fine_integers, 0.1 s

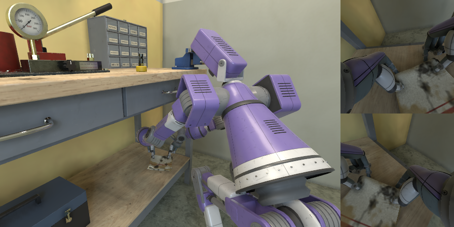R 648 161 279, -10 42 -90, 93 -27 -23, 17, tips 15 24 124, 16 69 126, 6 44 71, -10 41 63. L 678 268 279, -24 -18 -95, -94 28 18, 17, tips 15 -24 124, 15 -68 126, 7 -44 71, -10 -40 64. Camera -492 464 939, 93 -25 -27, -26 -97 1
64802,16071,27874,-22132,-15808,-2363,1733,1525,2399,12443,1567,6881,12610,621,4382,7143,-1012,4079,6345,67798,26797,27875,17238,-22565,25,1738,1522,-2366,12432,1543,-6821,12592,671,-4387,7061,-1001,-3989,6398

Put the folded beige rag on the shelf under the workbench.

65157,16014,28474,-22138,-15802,-2366,2277,1525,2099,12443,1467,7281,12510,621,4382,7343,-988,4024,6584,68153,26741,28475,17233,-22571,27,2268,1522,-2166,12432,1543,-7321,12492,571,-4387,7261,-1006,-3977,6629
